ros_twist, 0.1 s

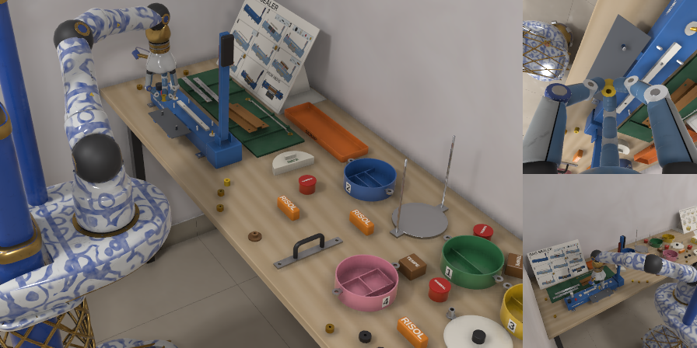R 416 431 144, 0 -1 -100, 100 -1 0, 12, tips 0 -16 146, 12 7 146, -11 7 146. Base. Camera -345 -1403 1245, 42 70 -58, 86 -52 0

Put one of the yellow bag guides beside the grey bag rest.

twist: {linear: {x: 0.011, y: 0.110, z: -0.134}, angular: {x: 0.00, y: 0.00, z: 0.00}}
gripper: {position: 0.000}
thumb: {thumb_x: 0.000, thumb_y: 0.000, thumb_z: 0.000}
index: {index_x: 0.000, index_y: 0.000, index_z: 0.000}
middle: {middle_x: 0.000, middle_y: 0.000, middle_z: 0.000}
cmd_vel: {linear: {x: 0.000, y: 0.000}, angular: {z: 0.00}}
